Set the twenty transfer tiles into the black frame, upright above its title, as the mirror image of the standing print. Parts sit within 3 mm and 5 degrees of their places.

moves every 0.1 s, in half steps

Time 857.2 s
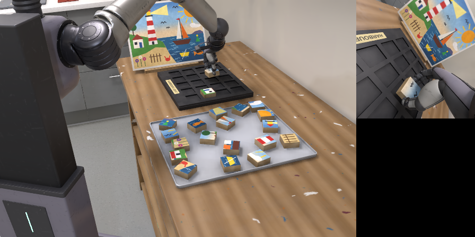C530 R525635573512599493472510595039t513513605i520565605m505565605r492536547e484540519

R498532497
R497520499
R494510502
R492504503501500502500t501514498
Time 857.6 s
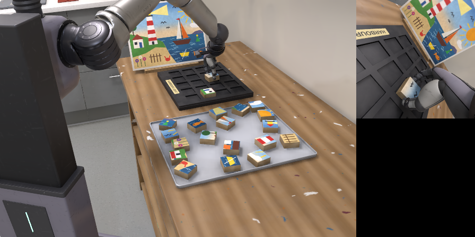C530 R525638573512599493472510595039t512513604i520565605m506565606r492536547e486543520

R492502503503500505500
R497506499509500513500
R502508496511500521500
R502508496510500520500
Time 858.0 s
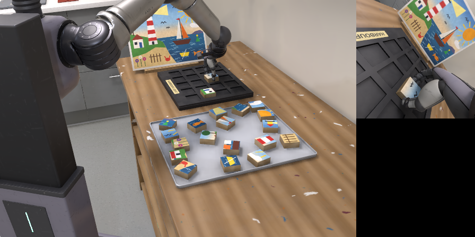C530 R524639573504600498471503596039t513513605i520564605m506565606r492536547e488545518

hold
R499500498
R497498499501500502500
hold
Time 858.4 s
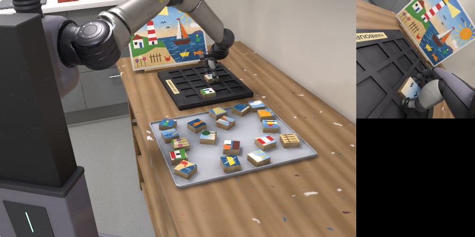C530 R525640573500600499471501596039t513513605i520564605m506565606r492536547e490547517

hold
R499498498t500507499i499497499m500497499
R501498497t500501500i500500501m500499500
R501494497t500499500i500502500m500502500
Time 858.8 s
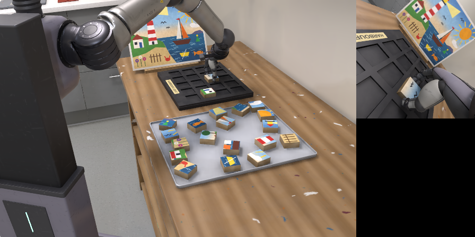C530 R525640573500600500471500596041t513511605i520566606m506565606r492536547e490547517

R501488497t500497500i500503500m500503500
R501472497t500496500i500504500m500504500
R499458496t500496500i500505500m500505500r500499502
R506450484500502500500i500503500r500499504
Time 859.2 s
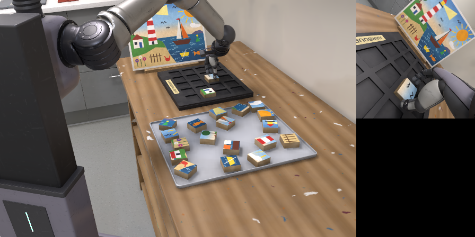C530 R525636572500600500471500596050t513508605i520570606m506570606r492535548e490545517

R517450463t500499500m499502500r500499504e508460471
R540456429500506500500r500499505
R560466394500506500500r500499504
R576478367500508500500r500499503
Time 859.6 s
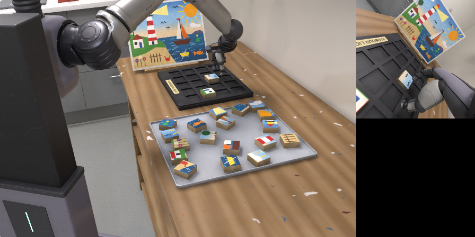C530 R531630563500600500474500596051t513507605i520571606m505571606r492534553e492538511

R583486353500510500500r500500502
R589496347500510500500r500500501
R589502344500510500500e553508420
R587510348500510500500e552520423
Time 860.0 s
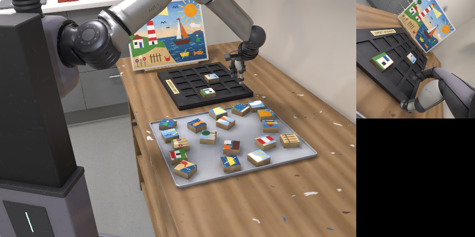C530 R547628536500600500479500598051t513507605i520571606m505571606r492534555e500536499

R580516359500510500500e549530428
R563522388e539536443
R545526418499506498500
R524522453
